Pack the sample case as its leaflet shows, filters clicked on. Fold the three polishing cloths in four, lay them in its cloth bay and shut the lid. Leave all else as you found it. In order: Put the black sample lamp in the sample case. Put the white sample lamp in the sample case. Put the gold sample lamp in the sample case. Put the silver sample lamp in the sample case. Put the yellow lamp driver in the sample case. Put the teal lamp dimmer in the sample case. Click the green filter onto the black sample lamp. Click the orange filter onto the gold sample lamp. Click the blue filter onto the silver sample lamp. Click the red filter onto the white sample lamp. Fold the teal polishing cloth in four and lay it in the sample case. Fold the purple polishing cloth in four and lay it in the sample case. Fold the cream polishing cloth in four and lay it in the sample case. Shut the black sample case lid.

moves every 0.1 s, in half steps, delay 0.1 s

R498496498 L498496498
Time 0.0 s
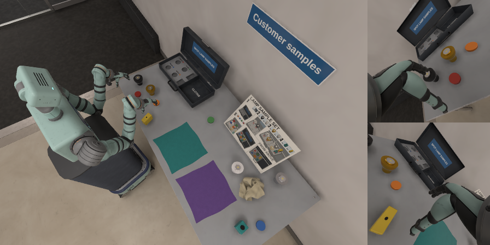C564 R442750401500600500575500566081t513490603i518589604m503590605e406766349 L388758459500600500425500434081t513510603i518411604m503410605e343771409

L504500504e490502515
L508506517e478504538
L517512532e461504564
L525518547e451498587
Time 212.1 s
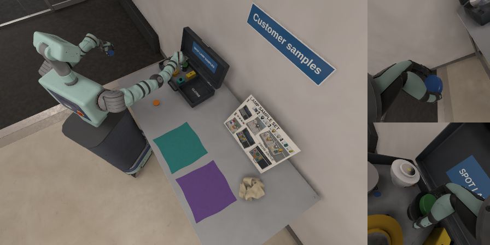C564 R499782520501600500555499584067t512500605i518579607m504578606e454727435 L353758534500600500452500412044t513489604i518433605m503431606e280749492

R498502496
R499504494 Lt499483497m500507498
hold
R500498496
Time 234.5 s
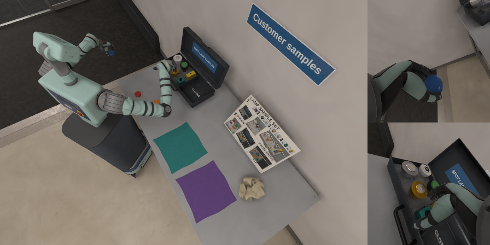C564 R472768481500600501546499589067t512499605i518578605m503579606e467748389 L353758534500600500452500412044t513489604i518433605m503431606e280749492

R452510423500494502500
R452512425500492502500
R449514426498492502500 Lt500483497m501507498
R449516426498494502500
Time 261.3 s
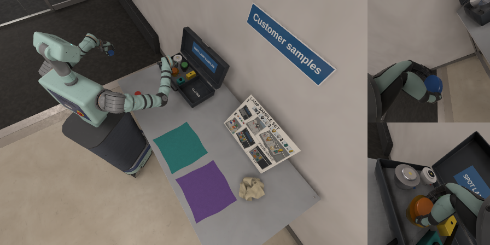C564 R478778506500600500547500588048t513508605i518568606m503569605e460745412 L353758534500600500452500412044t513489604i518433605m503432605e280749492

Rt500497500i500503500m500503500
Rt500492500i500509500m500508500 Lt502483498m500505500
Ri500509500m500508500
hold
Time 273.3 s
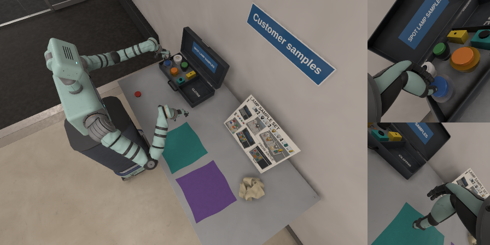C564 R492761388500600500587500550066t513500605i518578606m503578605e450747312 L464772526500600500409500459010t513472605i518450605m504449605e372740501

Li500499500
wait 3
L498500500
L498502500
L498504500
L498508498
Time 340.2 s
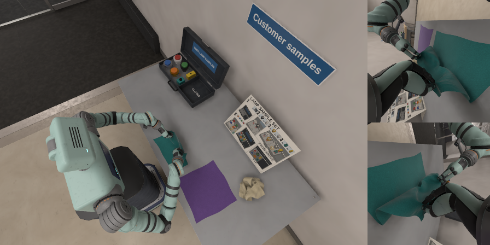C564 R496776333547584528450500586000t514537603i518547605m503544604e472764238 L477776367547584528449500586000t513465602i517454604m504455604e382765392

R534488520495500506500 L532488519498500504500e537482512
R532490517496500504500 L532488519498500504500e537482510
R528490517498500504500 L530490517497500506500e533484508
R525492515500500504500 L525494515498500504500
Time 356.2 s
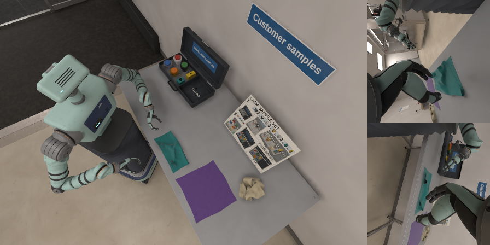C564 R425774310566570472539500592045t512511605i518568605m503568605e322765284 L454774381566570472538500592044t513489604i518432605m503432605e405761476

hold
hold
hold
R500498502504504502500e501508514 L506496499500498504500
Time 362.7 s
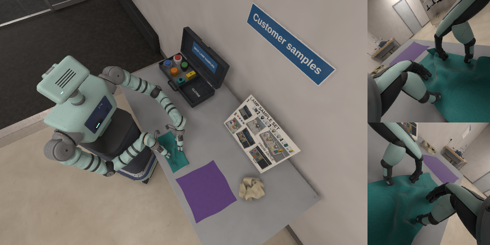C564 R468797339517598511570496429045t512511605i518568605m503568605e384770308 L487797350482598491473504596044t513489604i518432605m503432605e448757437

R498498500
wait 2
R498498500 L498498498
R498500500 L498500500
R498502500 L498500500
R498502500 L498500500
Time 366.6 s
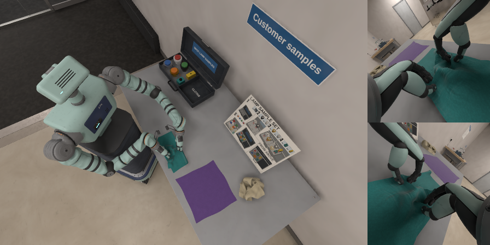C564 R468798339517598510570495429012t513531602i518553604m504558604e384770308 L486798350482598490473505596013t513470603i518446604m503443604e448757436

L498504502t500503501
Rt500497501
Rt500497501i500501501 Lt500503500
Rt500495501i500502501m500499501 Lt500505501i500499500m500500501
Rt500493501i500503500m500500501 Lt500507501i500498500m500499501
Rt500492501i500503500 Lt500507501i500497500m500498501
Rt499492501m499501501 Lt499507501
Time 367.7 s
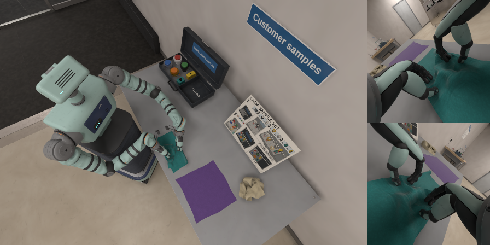C564 R468798339517598511570495429021t513524604i518557605m503558605e384770308 L486798350482598490473504596019t513475604i517443605m503443604e448757436

Rt501515496i500490497m500495499 Lt501486496i500509498m500504499
R498504500 L498502502t501489496m500505499
Rm500496500 Li500504499
Ri500497500m500496500 L498502504t500496499i500503499m500504500
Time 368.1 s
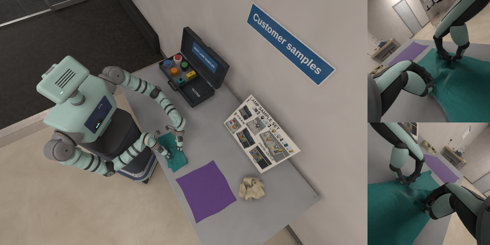C564 R468798339517598510570495429004t514536601i518549603m504555603e384770308 L486798350482598490473504596002t514463600i517451603m504446603e448757436

R498504502t500505498
Rt500504499m500497500 L498504502t500497499
Rt500502500i499497499 L498504502t499500501i500502500
Rt500504499i499495498m500497500 Lt500497499i500504499m500503500
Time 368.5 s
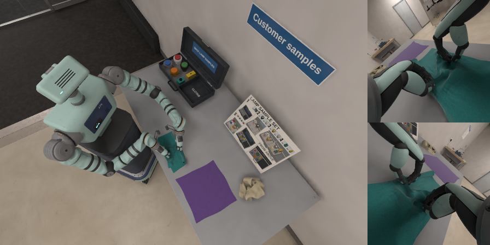C564 R468798339517598510570495429002t514537601i518549604m504553603e384770308 L486798350482598490473505596001t514463601i517451603m504448603e448757436

Rt500505498i499494498m500496500 Lt500495498i500505499
Rt501506498 L498502504t500494497i500506498m500504500
R496506502 Lt500494498
Ri500493498
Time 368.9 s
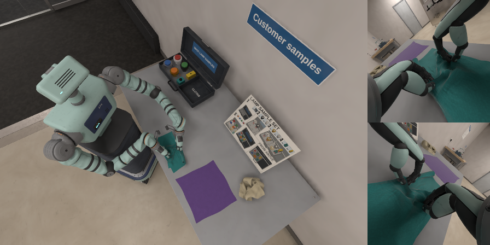C564 R468798339517598510570495429001t514537601i517550604m504552603e384770308 L486798350482598490473505596001t514463601i518451604m504449604e448757436

R496504502m500496500 L498504502
Lt500493497
Rt501507497
R498506502i500492497 Lm500503500
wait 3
R498502502 L500500502i499507498
R498496502 L500496502
R498490502m500496499 L498488502m500503499
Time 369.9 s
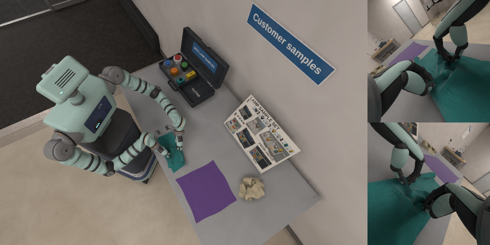C564 R468798339517598510570495429001t514537602i518549604m503551604e384770308 L486798350482598490473504596000t514463601i517451604m503449604e448757436

R498482500 L498480502m500504499
R496476498t500508497 L498476500t501492497
R496474498 L498476500
R498478500 L498478500i500508497
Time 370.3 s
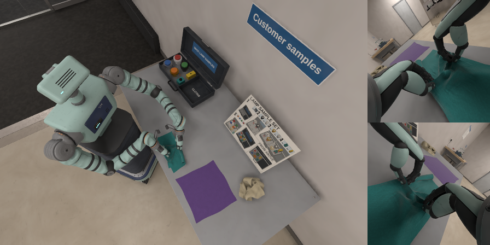C564 R468794339517598511570496429000t514537602i518548604m503549603e384770309 L486794350482598491473504596000t514463602i517451604m503452604e449756437

R498482500 L498480500
R498486500i499495498m500498500 L498486500
R498490500 L498490500
hold
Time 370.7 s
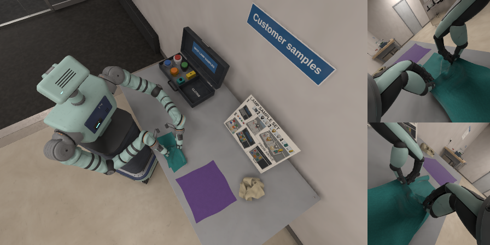C564 R468791339517598511570496429000t513540601i518546603m503548603e385770310 L486791350482598491473504596000t514463602i517451604m503452604e450754438

R498496500t502506498i500494498
hold
hold
R498502500m500498499 L498500500
R498508500t502507497i499493498 L498506500
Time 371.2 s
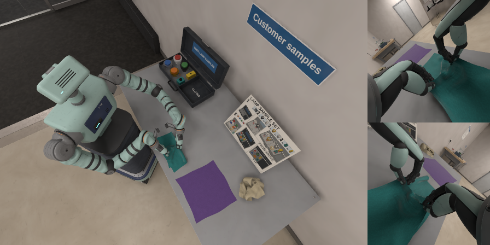C564 R468791339517598511570496429000t513540601i518546604m503548604e385770310 L486791350482598491473504596000t514463602i517451604m503452604e450754438

R498514498 L498514500
R498518498e501498488 L496518500
R498518500m500497499e501498488 L496518500
R496516500e501498492 L498516500
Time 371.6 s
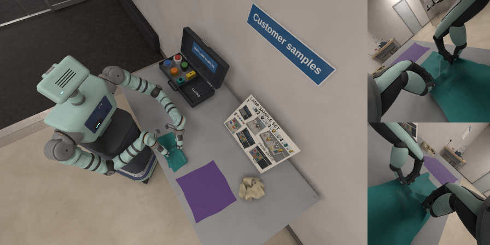C564 R469795339517598511570496429000t512540601i518545604m503548604e385770309 L486795350482598491473504596000t514463602i517451604m503452604e449756437

R496512500 L498510500
R498506500 L498504498
Ri499493497
L498498500
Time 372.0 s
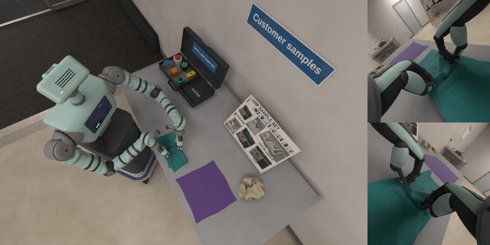C564 R468797339517598511570496429000t512540601i517545604m503547604e384770308 L486797350482598491473504596000t514463602i517451604m503452604e448756436

hold
L498498500
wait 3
R498500500 L498498500
hold
Lt500492497
R498496500t501502500i500497499m501499500 Lt500496499i500505498m500499500
Rt501493502i500503500m501503501 Lt499505501i500501500m500497501
Rt500487503i500507501m500505501 Lt499511503i500497501m500495502
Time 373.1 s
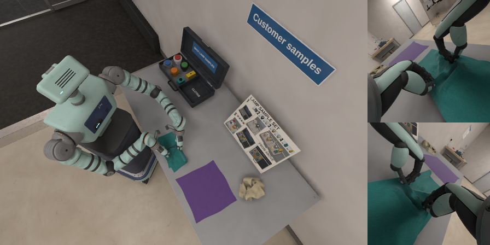C564 R468797339517598511570496429000t512539602i517546604m504548604e384770308 L486797350482598491473504596000t514463602i518451604m503451604e448756436

Rt501486503m500505501 Lt499512502i500496501
Rt500491502m500504501 Lt499508502
Rm500503501 Lm500499500
Rt500499500
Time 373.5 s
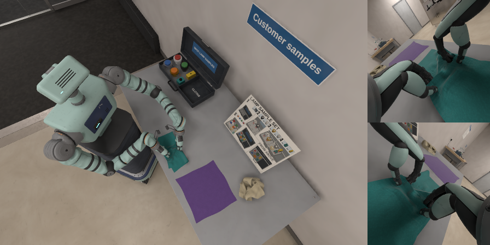C564 R468797339517598511570496429014t513526605i517552605m504553605e384770308 L486797350482598491473504596014t513474605i518447605m503448605e448756436

Rt500498500i500502500m500504500 Lt500502500i500498500m500498500
Rt500497500i500503500m500505500 L498498500m500497500
Li500498500
R498500498 L496500498t500501500
Rt500497500i500503500m500503500 Lt500502500i500498500m500498500
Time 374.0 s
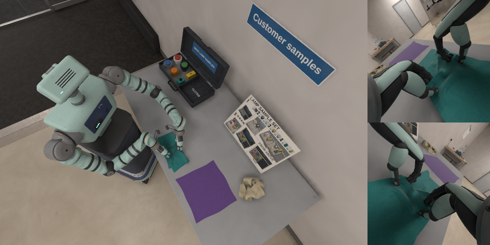C564 R468797339517598511570496429019t513524605i517555605m504557605e384770308 L486797350482598491473504596018t513476605i518445605m503445605e448757436

Rm500504500 L498498500t500503500i500497500m500496500
R498498500t500497500m500504501 Lt500504500
Rt500497500 Lm500496501
Rt500495500i500503500m500504501 Lt500505500i500498500m500496501
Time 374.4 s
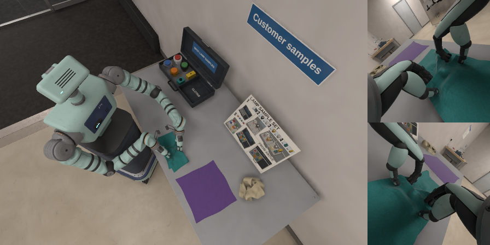C564 R468797339517598511570496429024t513522605i517557605m504560605e384770308 L486798350482598491473504596023t513478604i518443605m503443605e448757436

Rt500494499 Lt500506500i500497500m500495501
R498500500 Lm500495500
Rt500497500
Ri500504500m499505500 L498500500t500503500i500497500m500494500
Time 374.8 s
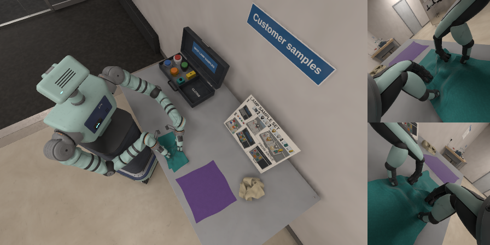C564 R468797339517598511570496429031t513517604i517559605m504561605e384770308 L486797350482598491473504596031t512483604i518440605m503439605e448757436

Lt500503500
Rt500498500i500505500m499507500 Lt500505500i500497500m500494500
Rt500496500m500506500 L498498500t500506500i500497500m500494500
Rt500495500m500505500 Lt500506500
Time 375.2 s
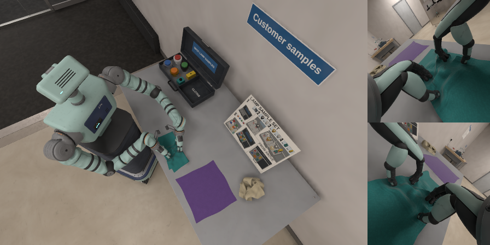C564 R468797339517598511570496429037t513516604i517564605m503566605e384770308 L486798350482598491473504596037t513485604i518437605m503434605e448757436

R498498500 Lt500505500
Rt500493500i500503500m500504500 Lt500507500i500497500m500497500
Lt500507500i500497500
Rt500493500i500504500m501504500 Lt500508500i500496500m500497501
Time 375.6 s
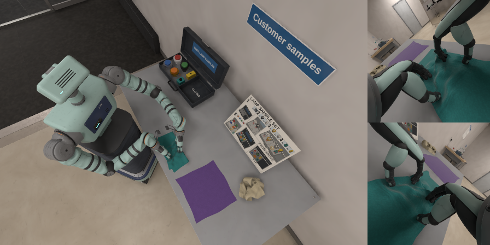C564 R468797339517598511570496429044t513512604i517566605m503570605e384770308 L486798350482598491473504596045t513489604i518434605m503430605e448757436

Rt500493500i500504500m501504500 Lt500508500i500496500m500497501
Rt500493501m501503501
Rm500500501
R498500500m500497500 Lt500501500
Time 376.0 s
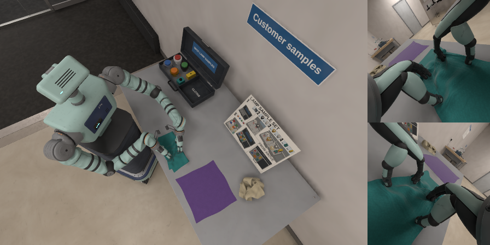C564 R468797339517598511570496429054t513505605i517570605m504574605e384770308 L486798350482598491473504596055t513496604i518430605m504428605e448757436

R498500500t500505500i500496500m500499500 Lt500494501i500503500m500501500
Rt500513499i500492500m500497500 Lt500486500i500508500m500504500
Rt500520497i500488499m500496499 Lt501480499i500511499m500506499
Rm500495499 L498500498t501482498i500510499m500506499
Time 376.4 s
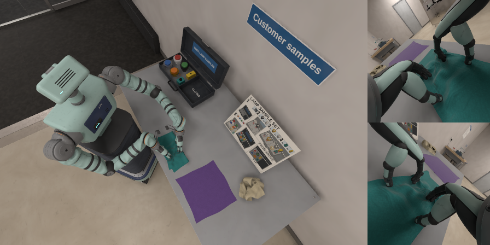C564 R468797340517598511570496429040t513515604i517563605m504571605e384770308 L486797350482598491473504596040t513486605i518436605m504431605e448757436

Rt500511498i500493499m500494499 Li500507499m500507499
Rt500502500m500494500 Lt500496499m500506500
Rt500499501i500499500 Lt499500500m500506500
Rt500497501 Lt499502500
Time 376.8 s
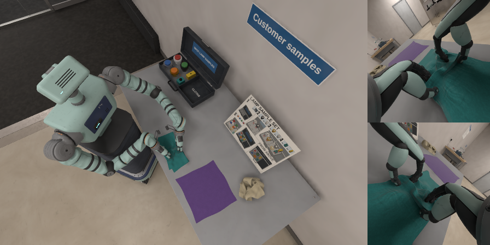C564 R468798339517598511570496429025t513524603i517557604m504565604e384770308 L486798350482598491473504596023t514476603i518443604m504438605e448757436

Ri500500501 Lt499502501
Rm500498501 Lt500502501i500500501
Rt500498501
hold
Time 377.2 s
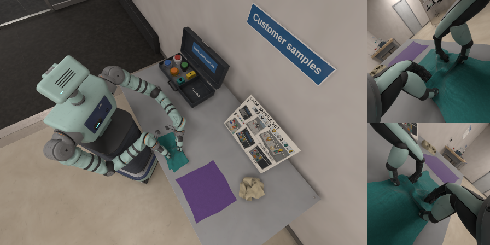C564 R468797339517598510570495429027t513521604i517557605m504564605e384770308 L486798350482598491473504596024t513478604i518443605m504440604e448757436

R498494500 L498494500i500501500m500502500
R498486500m500498500 L498486500m500502501
R496474500 L498474502
R496460500t500495500i500507500m499501500 L498460502t499506500i500494500m500496500
R491456505502502500500t500489500i500512500m499507500 L497454508t499511500i500488500m500490500
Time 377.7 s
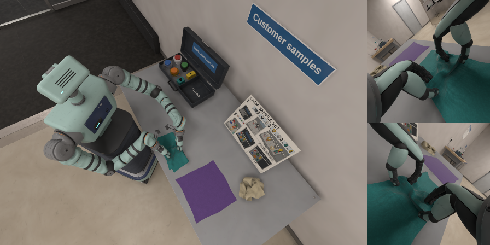C564 R468794339517598511570496429027t513520604i517557605m504562605e384770310 L486794350482598491473504596024t513479604i518444605m504441605e450755438

R482460518502504500500t500488500i500513500m500508500e502502522 L488458521500496500500t500513500i500487500m500489500
R475468531500506500500e502500522 L478468534500494500500i500491500m500492500
R472478541e501500524 L473480543500494500500
R469488545500504500500e500500522 L471488547500496500500
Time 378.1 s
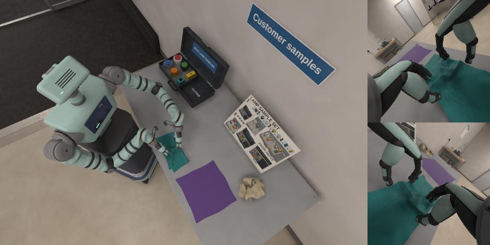C564 R464786344517598511568496427049t513509604i517570605m504570605e384770315 L484786355483598490470504595048t513491604i518430605m504430605e449754446

R467494545500506500500e500502522 L469494545500496500500
R467500543500506500500e498502522 L471498545500494500500
R467506545500504500500e498500520 L471506545
R469508543500504500500e500498518 L472510541500496502500
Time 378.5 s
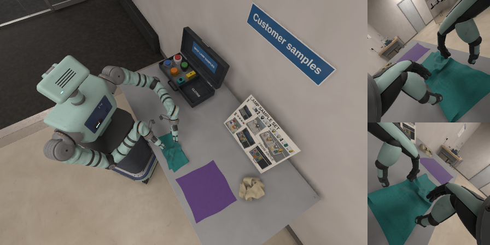C564 R458786354518598510565496424050t513508604i517571605m504570605e383771320 L478786366484598489466505594050t513492604i518430605m504429605e442754457

R474512535500504500500e503498512 L474512535500496502500
R481512528500504500500e503498508 L479512530
R486508519e506498505 L486510519502498500500
R491504509e504498500 L491506509
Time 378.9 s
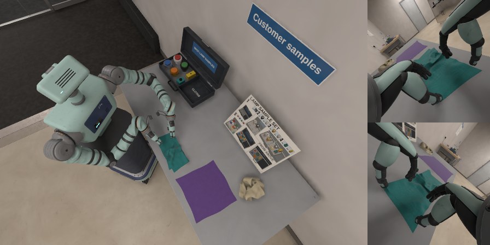C564 R453789362518598509563495422050t513508604i517571605m504570605e384770322 L473789374483598489464504593050t513492604i518430605m504429605e437755463

R496502502e502498498 L496500504
Re502498500
hold
hold
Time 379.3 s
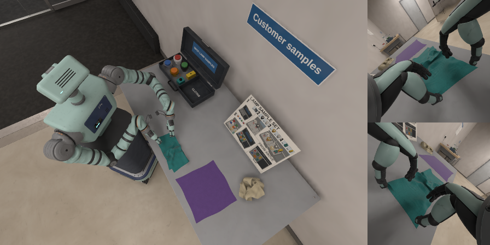C564 R452790363518598509563496422050t513508604i517571605m504570605e384770322 L472790374483598489463504593050t513492604i518430605m504429605e436755464

R496500500m500501500 L498500498t500499500i500501500m500501500
R496504500t500499500i500501500e509496491 L500504496t500497500i500503500m500503500
R496510500e514494485 L503508494t500494500m500501500
R498512500t500499500m500501500e511496487 L503512494t500497500m500502500
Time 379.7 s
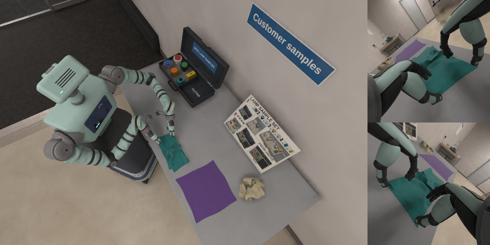C564 R452791363518598509563496422051t513507604i517571605m504571605e385770320 L473791374483598489463504593046t513490604i518432605m504431605e436756463

R498514500e511496487 L502514496t500497500i500502500
R496516500e511494487 L500514496t500492500i500506500m500504500
R498514500e511494487 L498514498t500499500i500501500m500501500
R498512500502500500500e511494489 L496512500m500501500
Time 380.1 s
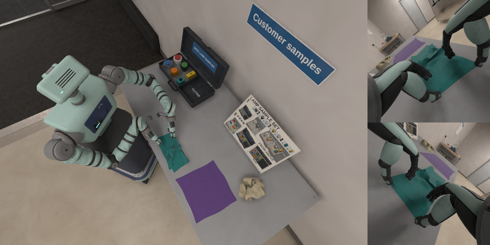C564 R452795363518598509563496422052t513507604i517572605m504572605e387769317 L474795373483598489463504593037t513484604i518436605m504434605e436757462

R498508500e511494489 L496508500
R498504498e511492491 L498504500
Re507496495
hold
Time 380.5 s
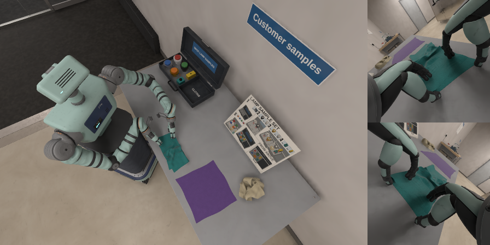C564 R452797363518598510563496422052t513507604i517572605m504572605e389768315 L473797373483598489463504593041t513487604i518434605m504433605e435758462

hold
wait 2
R498498500 L498498498
R498500500 L498500498
R498500500 L496500498
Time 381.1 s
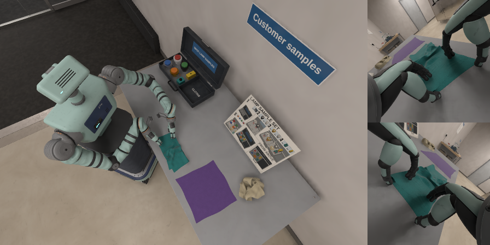C564 R452797363518598510563496422052t513507604i517572605m504572605e389768315 L474797373483598489463504593041t513487604i518434605m504433605e435758461

R498500500 L496500500
R498502500
Rt500501500i500499500 L498500500i500501500
Rt500504500i500498500m500499500 L498502498t500498500i500502500m500501500
